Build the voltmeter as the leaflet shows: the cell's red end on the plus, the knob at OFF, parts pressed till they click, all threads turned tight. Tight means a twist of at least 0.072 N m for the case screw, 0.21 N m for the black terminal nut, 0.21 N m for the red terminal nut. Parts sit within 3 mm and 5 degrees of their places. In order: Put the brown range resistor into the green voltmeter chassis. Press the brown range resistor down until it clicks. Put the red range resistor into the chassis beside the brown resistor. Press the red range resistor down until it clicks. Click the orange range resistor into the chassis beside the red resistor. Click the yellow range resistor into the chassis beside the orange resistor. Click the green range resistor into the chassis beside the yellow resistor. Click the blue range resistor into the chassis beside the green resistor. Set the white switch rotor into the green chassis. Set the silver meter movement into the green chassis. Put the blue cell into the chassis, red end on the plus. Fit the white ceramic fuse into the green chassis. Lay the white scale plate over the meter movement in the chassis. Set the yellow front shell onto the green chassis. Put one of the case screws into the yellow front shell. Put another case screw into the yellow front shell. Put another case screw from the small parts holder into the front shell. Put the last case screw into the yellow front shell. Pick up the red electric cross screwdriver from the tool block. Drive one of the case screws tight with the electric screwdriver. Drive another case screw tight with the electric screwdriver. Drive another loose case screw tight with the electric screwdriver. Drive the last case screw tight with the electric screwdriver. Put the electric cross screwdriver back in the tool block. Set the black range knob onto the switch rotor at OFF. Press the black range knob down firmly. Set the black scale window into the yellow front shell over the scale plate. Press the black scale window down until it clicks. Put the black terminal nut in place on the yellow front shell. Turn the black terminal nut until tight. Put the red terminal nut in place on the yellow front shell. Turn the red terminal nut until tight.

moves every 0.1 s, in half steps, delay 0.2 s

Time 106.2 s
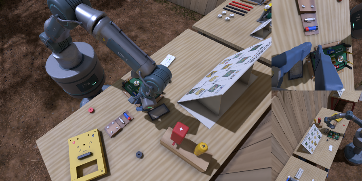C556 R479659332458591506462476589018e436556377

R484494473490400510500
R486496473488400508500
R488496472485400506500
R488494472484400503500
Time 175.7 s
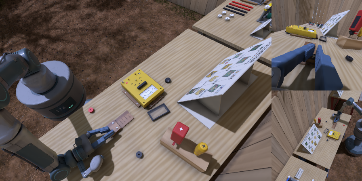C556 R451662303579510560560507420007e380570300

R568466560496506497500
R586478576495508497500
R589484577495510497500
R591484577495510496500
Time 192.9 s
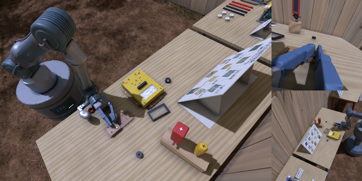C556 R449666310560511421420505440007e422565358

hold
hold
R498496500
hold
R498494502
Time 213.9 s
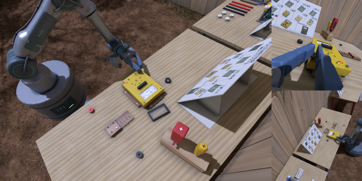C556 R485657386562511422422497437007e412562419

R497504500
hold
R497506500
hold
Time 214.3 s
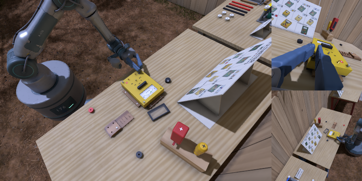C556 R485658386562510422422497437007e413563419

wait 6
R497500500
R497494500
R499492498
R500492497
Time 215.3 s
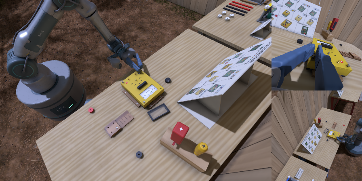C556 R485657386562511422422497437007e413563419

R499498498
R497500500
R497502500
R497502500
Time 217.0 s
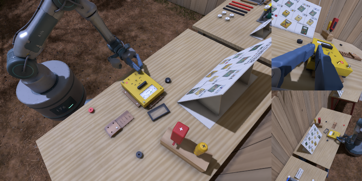C556 R485658385562511422422497437007e413563419

R492496506
R495500504
R497504500
R497504500
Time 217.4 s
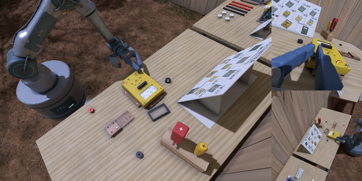C556 R484657387562511422422497437007e412562420

R497502500
R498502501
hold
hold
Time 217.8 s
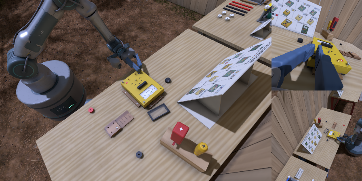C556 R484659386562511422422497437007e413563420

hold
hold
R497496500500500500506
hold
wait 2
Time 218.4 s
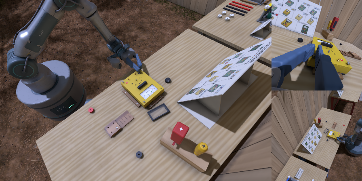C556 R484659386562511422422496438007e413563420

R498498501
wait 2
R497496500
R496492498
R494474495
R492456486
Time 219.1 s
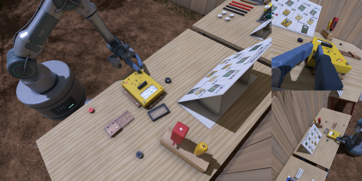C556 R484659386562511422422496437013e412563420

R481460452502500499500
R468474415
R461488393502502496500
R459494388
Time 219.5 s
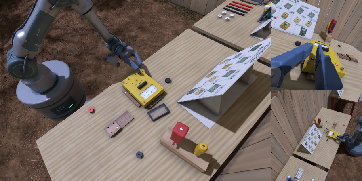C556 R481652379562511422422497437013e410555412

R459498388501502496500
R457496387
R456498387502502497500
R458498387502502497500
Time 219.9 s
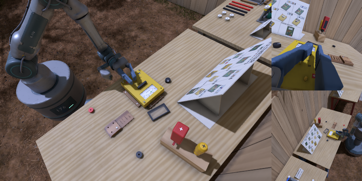C556 R472651351562511422422500438013e412551397

R458498387502502497500
R457496386
R457496388502502496500
R458504390
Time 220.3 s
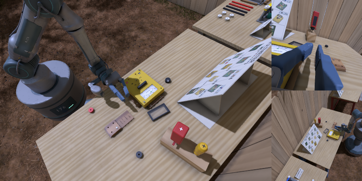C556 R464651329562511422421503438013e412549377

R463526405501502498500
R470548424
R482554456
R491550486
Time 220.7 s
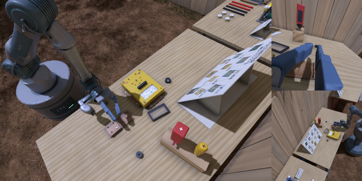C556 R456655307561511422421505439013e414555356

R496528501
R498508501
hold
hold
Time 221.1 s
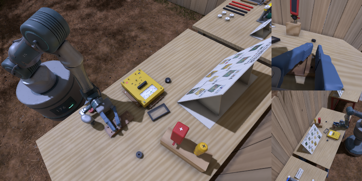C556 R455664303561511422421505439013e418562353

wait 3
R498496501500500498500
hold
hold
R496498499
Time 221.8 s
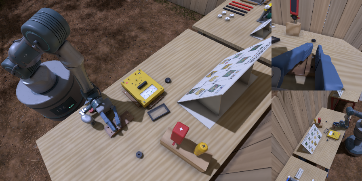C556 R455664303561511422421505439013e418562353

R496498499502500498500
R496502499
R496506499
R498508500
R498508500
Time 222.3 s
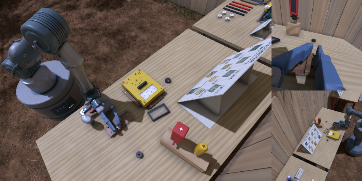C556 R455665303561511422421506439013e419563353

hold
hold
hold
hold
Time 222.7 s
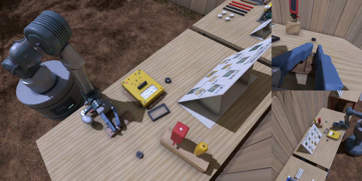C556 R455666303561511422421506439013e419564352

hold
R498500500
R498496500
R496496502
hold
R496500501
R498502502
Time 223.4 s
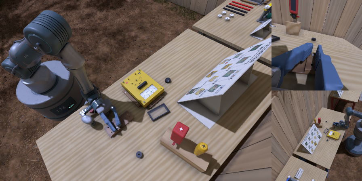C556 R454666303561511422421506439013e419564352

R498502502
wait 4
R498502502500500500493
hold
hold
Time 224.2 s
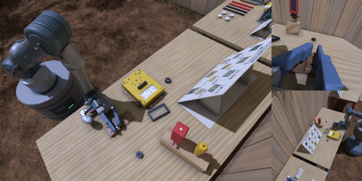C556 R454666303561511422421506439013e420564353

hold
hold
hold
R496500500
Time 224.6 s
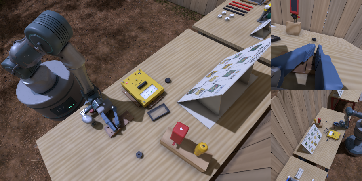C556 R455666303561511422421506439007e420564353

R498500500
R500498500
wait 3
R498496502
hold
R498494500
R498492500
hold
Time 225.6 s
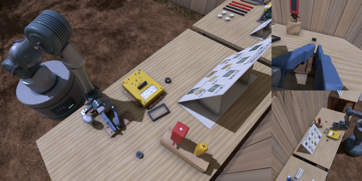C556 R455665303561511422421506439007e419564353

R496494501
hold
R498496500
hold
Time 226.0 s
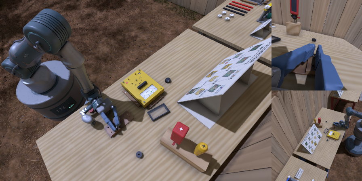C556 R455665304561511422421506439007e419563353

hold
R498494500
R498490500
R498490502
R496492502
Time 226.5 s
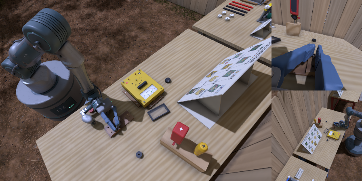C556 R455664303561511422421506439007e418562353

R496494500
R498494500
R498496504
R495498505
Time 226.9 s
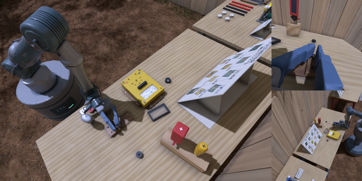C556 R455663303561511422421506439007e418561354

R493498505
R493498505
R494500503
R496502502
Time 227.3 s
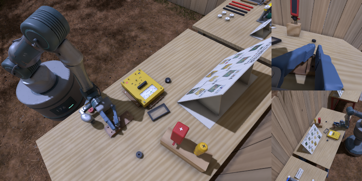C556 R454663305561511422421506439007e418561354

R498502500
R498502500
hold
R498502500502500500504
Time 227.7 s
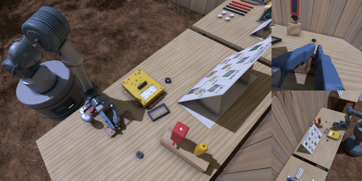C556 R454664305561511422421506439007e419562354

hold
R498500500500500500500
hold
R498498502500500500495
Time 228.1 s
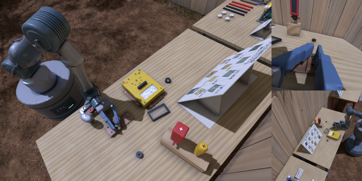C556 R454664305561511422421507439011e419562354

hold
hold
hold
hold
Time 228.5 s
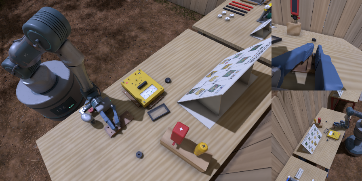C556 R454664305561511422421507439008e419562354

hold
hold
hold
R498476500
R498456500498506500500
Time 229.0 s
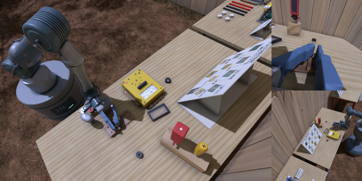C556 R454664305561512422421506439008e419562354

R492450501498528502500
R490458503498552504500
R487468507498570504500
R484478509500578504500
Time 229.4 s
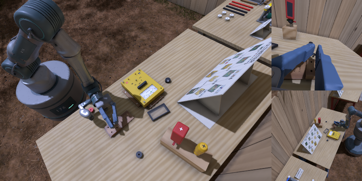C556 R453655305544511411410504456008e415554364

R482482513500584506500
R482482514501586506500
R480480517503586506500
R482480520503582505500
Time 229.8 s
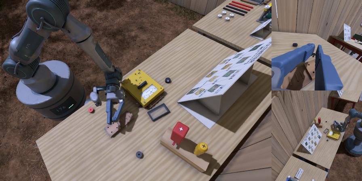C556 R450651307485510402401500515008e419558373

R487486514504552505500
hold
R492496502
hold
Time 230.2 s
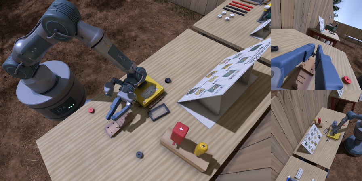C556 R448649310448512415414496552008e424565370

hold
B501506500
B503517500
B505530500
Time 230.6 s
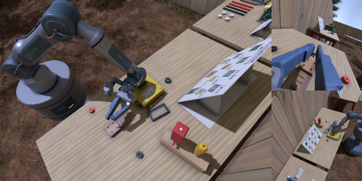C556 R449648311449511415414496551008e425565371

B507541500
R501498502 B508549500
B509556500
B510560500
